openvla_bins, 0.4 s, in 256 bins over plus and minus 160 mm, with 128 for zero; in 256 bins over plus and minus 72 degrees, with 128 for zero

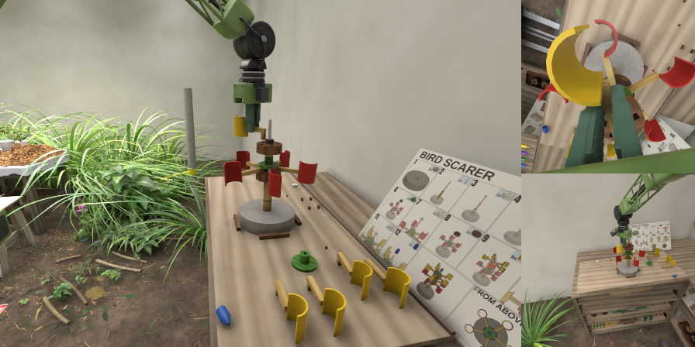R -23 -117 769, -2 95 32, 67 -22 71, 11. Base. Camera 413, 3 -95 -32

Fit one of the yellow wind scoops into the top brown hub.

128 143 133 128 128 128 0 128 128 128
